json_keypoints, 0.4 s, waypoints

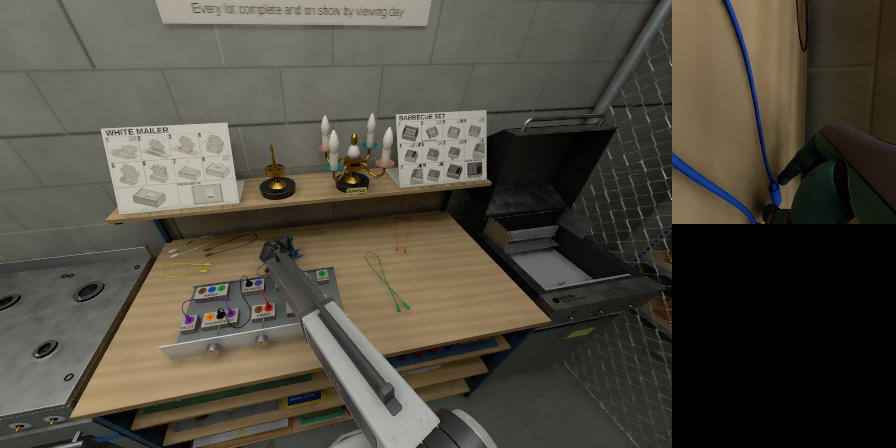R 894 156 16, 24 -68 -70, 94 33 0, 8, tips 15 29 122, 15 66 123, 6 36 87, -9 31 79, -18 32 70. Base. Camera 39 152 825, 77 -18 -61, -23 -97 0
{"arm": {"points": [865.5, 237.8, 99.2, 881.1, 151.9, 15.7, 907.3, 161.1, 15.8], "thumb": [15.0, 28.6, 122.4], "index": [15.4, 66.4, 122.8], "middle": [5.9, 36.3, 87.0], "ring": [-8.5, 31.1, 78.6], "little": [-17.9, 32.1, 70.1]}, "base": [0.0, 0.0, 0.000]}

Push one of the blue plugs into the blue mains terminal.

{"arm": {"points": [865.7, 237.7, 94.1, 882.5, 152.2, 10.6, 906.2, 160.5, 10.6], "thumb": [16.1, 31.7, 122.2], "index": [15.4, 64.4, 122.8], "middle": [5.9, 36.4, 87.2], "ring": [-8.6, 31.0, 78.2], "little": [-17.7, 32.2, 70.4]}}
